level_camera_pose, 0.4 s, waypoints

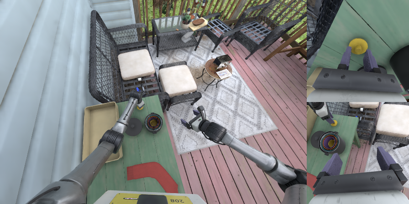R 226 630 173, -42 68 61, 82 0 57, 94. L -121 824 334, 0 100 0, 68 0 -73, 35. Base. Camera 874, 0 92 40, 100 0 0
R556658293458568561582500557094 L470706334500600500568500427035 B500500500

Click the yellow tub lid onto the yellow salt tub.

L470711334500600499567499426035
